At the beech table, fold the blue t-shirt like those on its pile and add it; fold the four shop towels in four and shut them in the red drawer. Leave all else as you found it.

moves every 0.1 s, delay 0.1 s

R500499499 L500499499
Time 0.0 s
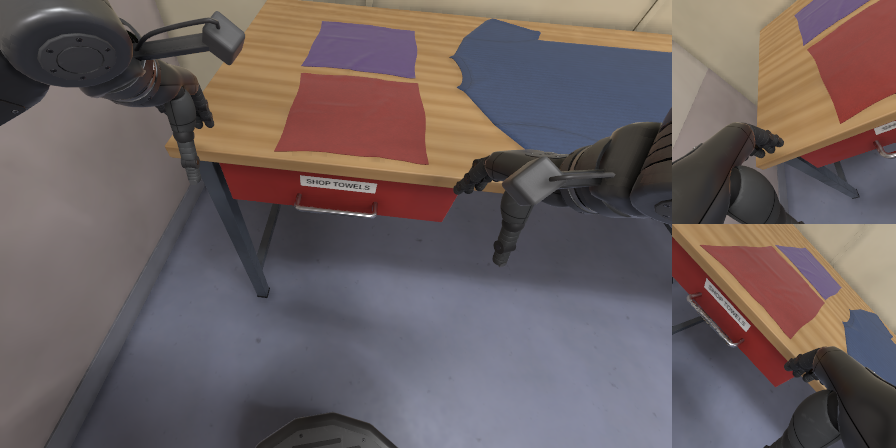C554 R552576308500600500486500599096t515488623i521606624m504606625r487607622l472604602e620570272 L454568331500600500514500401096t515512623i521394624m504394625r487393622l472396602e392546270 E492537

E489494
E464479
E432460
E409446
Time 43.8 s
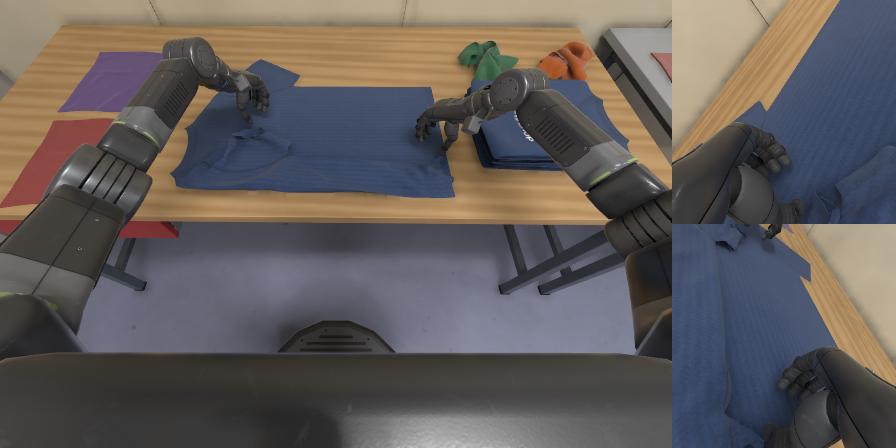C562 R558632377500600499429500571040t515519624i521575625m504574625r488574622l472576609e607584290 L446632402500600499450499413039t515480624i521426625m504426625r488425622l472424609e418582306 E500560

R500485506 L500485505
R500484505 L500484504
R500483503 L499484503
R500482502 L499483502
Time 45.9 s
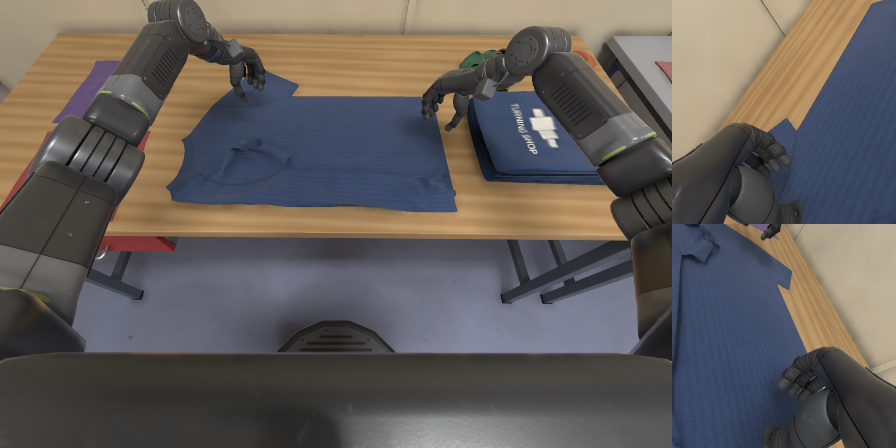C562 R559618381500600500429500571040t515519624i521575625m504574625r488574622l472576609e606578295 L446618406500600500450500413040t515481624i521426625m504426625r488425622l472424609e419574311 E500560

B553499500
B553499500
B550499499
B543499499
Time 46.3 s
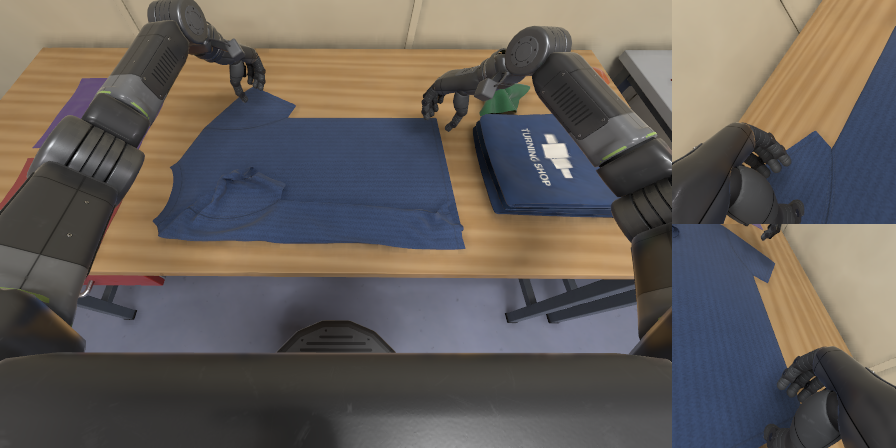C562 R559619380500600500429500571040t515519624i521575625m504574625r488574622l472576609e606578294 L446619406500600499450499413040t515481624i521426625m504426625r488425622l472424609e419574310 E500560

B535499500
B526499500
B515500500
hold
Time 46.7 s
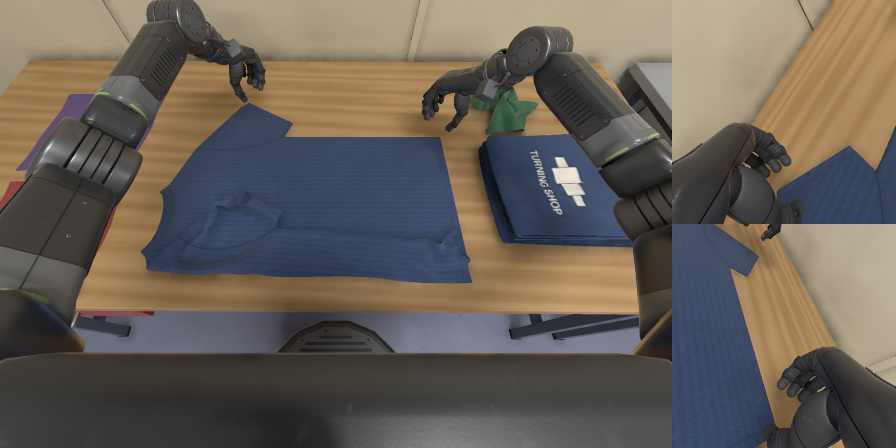C562 R559619379500600499429500571040t515519624i521575625m504574625r488574622l472576609e606578292 L446619405499600499450499413040t515481624i521426625m504426625r488425622l472424609e418574308 E500560

hold
hold
hold
hold
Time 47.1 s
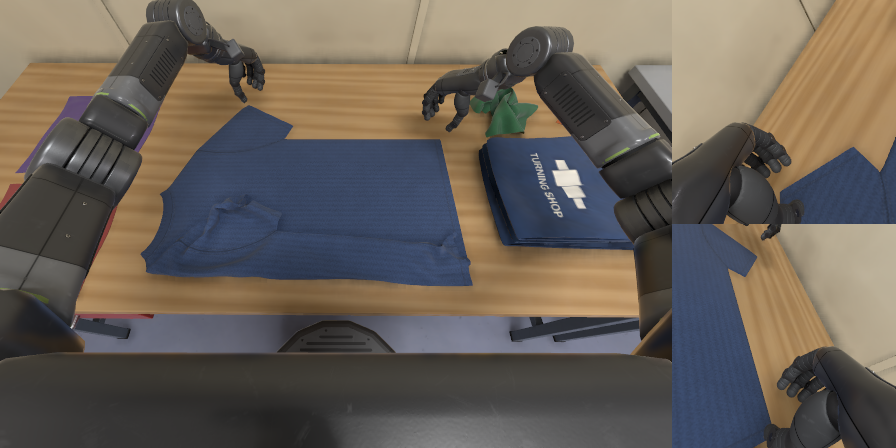C562 R559618380500600500429500571040t515519624i521575625m504574625r488574622l472576609e606578294 L446618405499600500450499413040t515481624i521426625m504426625r488425622l472424609e418575310 E500560

hold
hold
hold
hold
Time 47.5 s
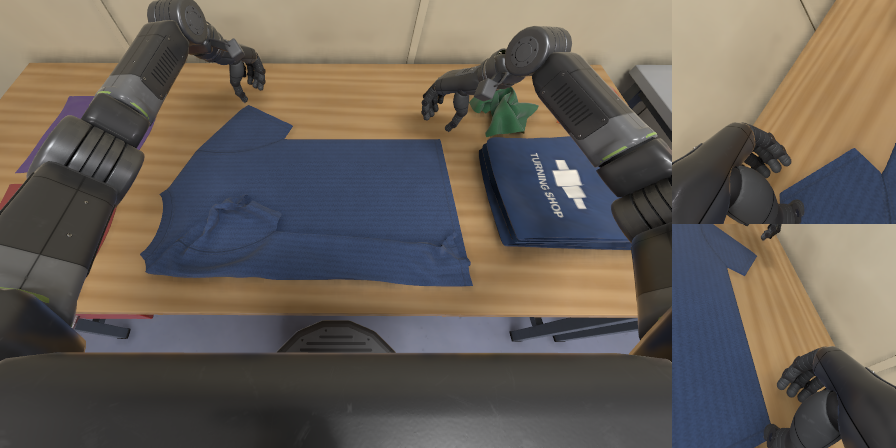C562 R559619380500600499429500571040t515519624i521575625m504574625r488574622l472576609e606578293 L446619406500600499450499413040t515481624i521426625m504426625r488425622l472424609e419574310 E500560

hold
hold
R499499499500501500500
R499498499500502500500i500499500 L499498499500499500500
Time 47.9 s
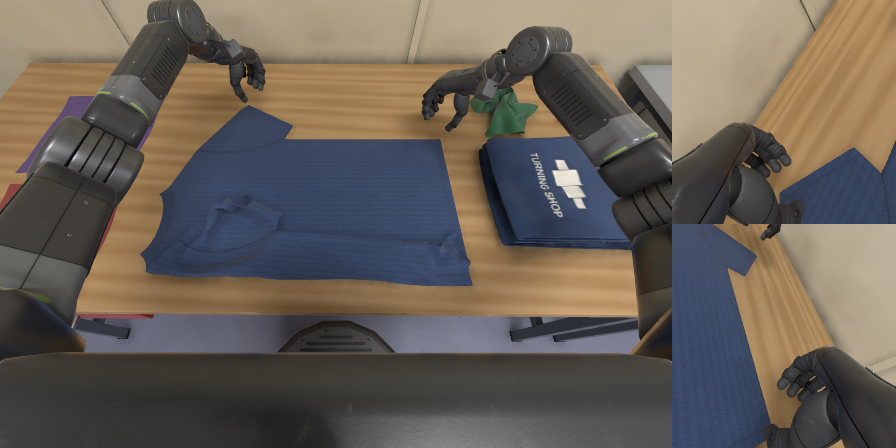C562 R559619380500600500429500571040t515519624i521575625m504574625r488574622l472576609e606578294 L446619406500600499450499413040t515481624i521426625m504426625r488425622l472424609e419574310 E500560

R500498499500504500500 L499498499500498500500
R500499499500506500500i500501500 L498499499501497500500
R500500499501509500500t500501500i500500501 L498499499501496500500
R500500499501511500500i500500501l500499500 L497500500501495500500t500499500i500501500r500501500l500501500
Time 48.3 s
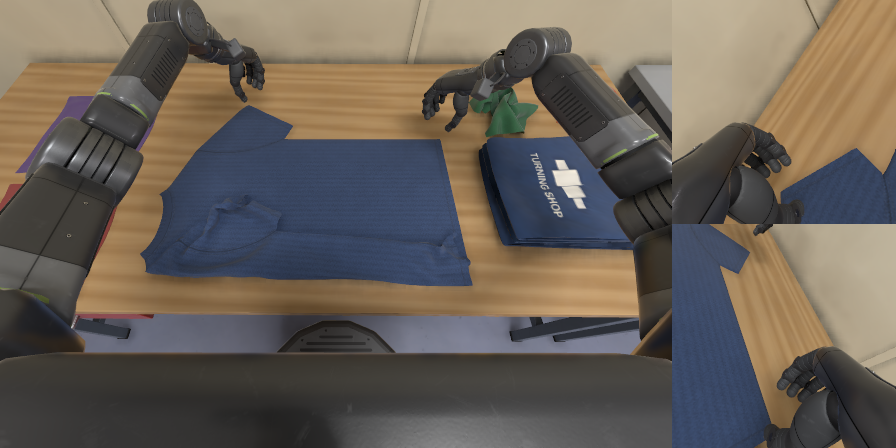C562 R559619380500600499434500575040t515519624i521574625m504574625r488574622l472576609e606578293 L446619406499600500453500412040t515481624i521426625m504426625r488425622l472424609e418574310 E500560

R500499499501513500500t501505500i500497500m500499500 L496499500500494500500m500501500
R500499499500515500500t501500500i500498499m501500500r500499500 L495501500500493499500
R500500499500516500500t501500500m500499500 L495501501501493499500
R500502499501516500500t500499500 L496502501501492500500r500501500
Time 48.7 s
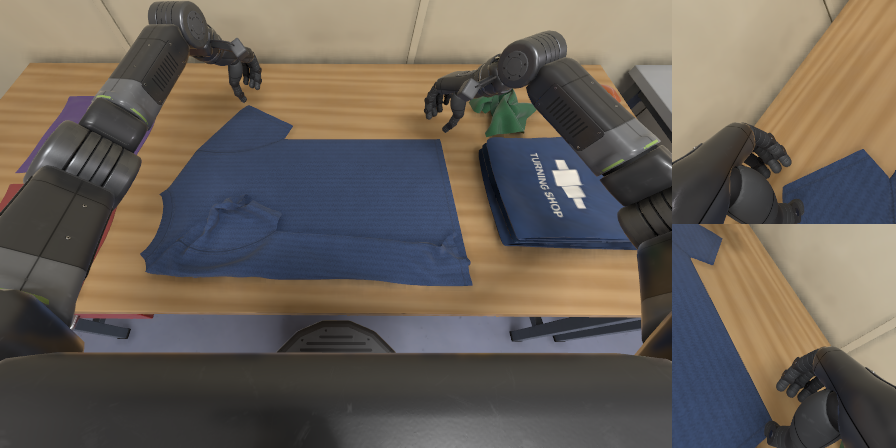C562 R559619381500600500450500586036t515521624i521572625m504574625r488574622l472576609e608579292 L444619406500600500461500408038t515480624i521427625m504426625r488426622l472424609e417575309 E500560

R500503499501516500500 L496502502501492500500t500499500m500501500
R501503499500516500500i500501500r500499500l500499500 L496503502501492500500t501500500l500501500
R501503500500516500500t500504500i500499500m500499500 L495503502501493500500t500495500i500503500m500501500
R500504500501516500500t500501500 L496504502501493500500t500499500i500501500m500501500r500501500
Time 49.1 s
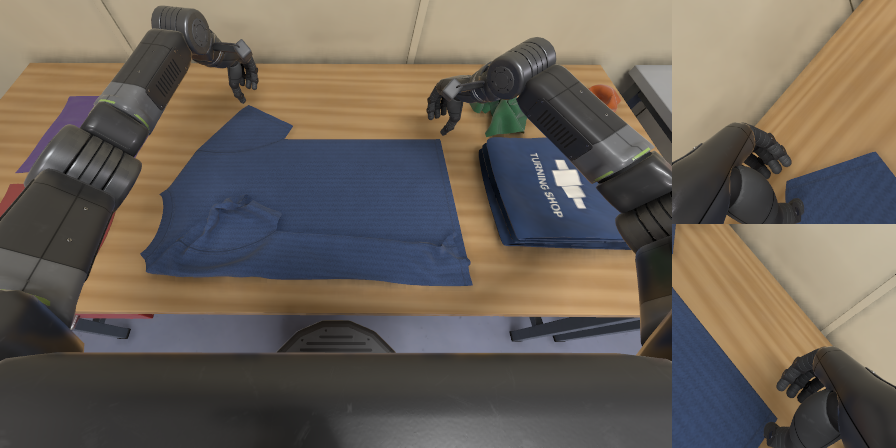C562 R560620381500600501471499596037t515521624i521573625m504573625r488573622l472575609e608580291 L443621408500600501471501404037t515479624i521427625m504427625r488427622l472425609e417576308 E500560

R500505499501517500500t500504500 L495505502501492500500t500496500i500502500m500501500
R501506499500516500500t500499500m500499500r500499500l500499500 L495506502501492500500t500501500i499500500l500501500
R502506499500516500500 L495506502500492500500i500501500
R501507500501516499500t500499500 L495507503500493500500t500501500m500501500r500501500
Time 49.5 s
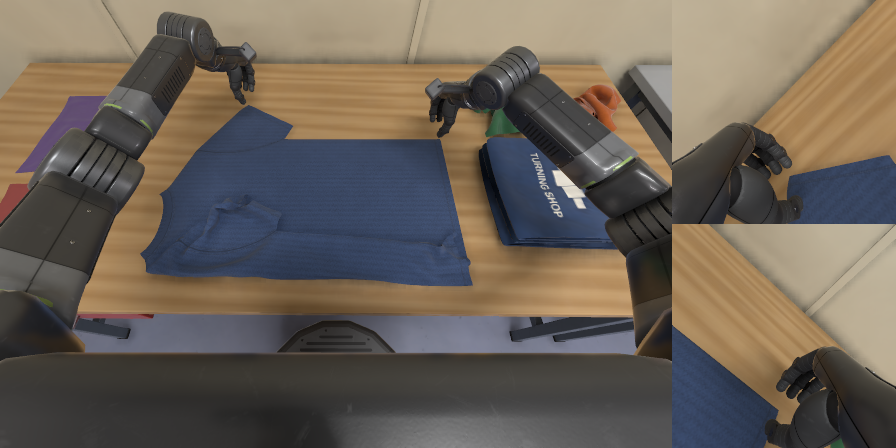C562 R560623381500600501493499600033t515523624i521572625m504572625r488572622l472574609e607583291 L441623409500600502481502402033t515477624i521429625m504428625r488428622l472426609e417578308 E500560

R501508500501516499500 L495508503501493500500
R501509499500516500500i500499500m500499500r500499500l500499500e492505504 L495509503501492500500l501501500
R501510499500516500500t500504499e492505504 L495510502501492500500
R501510500501516500500t500501500 L496510502501493500500
